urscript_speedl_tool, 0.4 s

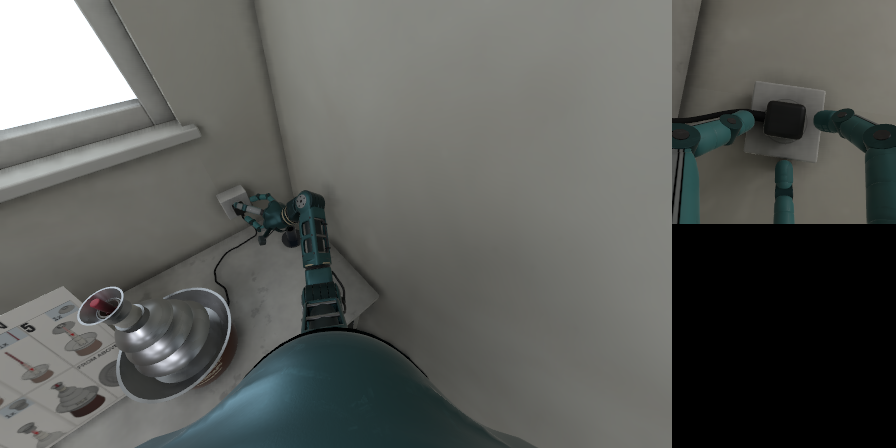R -288 535 499, -91 9 40, 8 -92 39, 60, tips 0 -40 152, 35 20 152, -30 17 151. Base. Head 0 51. Camera 688, 0 78 63, 100 0 0

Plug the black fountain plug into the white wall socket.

speedl(in_tool([0.067, -0.017, -0.080, 0.00, -0.02, 0.00]), a=5)
rq_move(157)
set_thumb([0.000, 0.015, 0.001])
set_index([-0.003, -0.003, -0.002])
set_middle([0.018, -0.010, -0.001])
set_base([0.000, 0.000, 0.002])
set_head([0.00, 0.00])
